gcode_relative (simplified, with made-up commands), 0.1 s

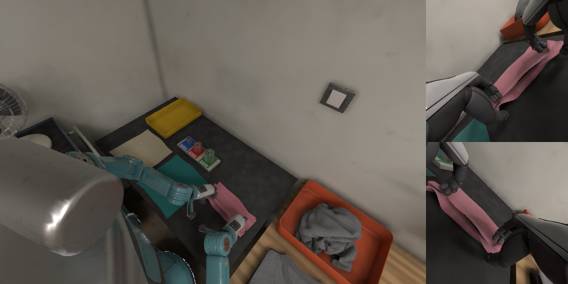R 465 -76 25, 15 3 -99, 97 19 16, 33, tips 15 23 125, 21 71 126, 4 71 125. L 440 95 26, 12 0 -99, -99 -1 -12, 30, tips 15 -24 125, 21 -69 125, 4 -70 125. Base. Camera 227 -239 903, 37 53 -76, 83 -56 1

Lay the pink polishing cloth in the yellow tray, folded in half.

T1 G91 G1 X0.3 Y-0.6 Z-1.4
T2 G91 G1 X0.1 Y-0.1 Z-1.3
